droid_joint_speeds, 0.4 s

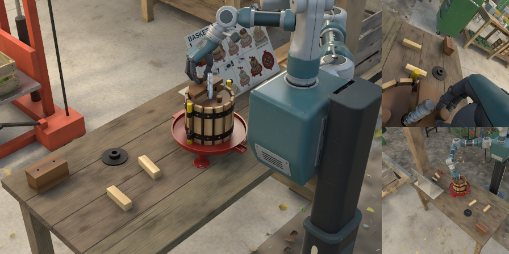R joints 86 58 -88 91 112 -59 -40, 557 -186 255, -4 2 -100, 40 92 0, 12, tips 15 32 124, 24 59 126, 6 59 125, -10 43 56, -22 42 51. Torso joints 697. Base. Camera -572 988 1258, 57 -57 -59, -71 -71 0

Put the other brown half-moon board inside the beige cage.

[-0.12, 0.00, -0.01, -0.01, -0.02, 0.10, -0.05, 1.00, 0.000, 0.000, 0.000, 0.000, 0.000, 0.000, 0.000, 0.000, 0.000, 0.000, 0.000, 0.000, 0.000, 0.000, 0.000, 0.000, 0.000, 0.000, 0.000]
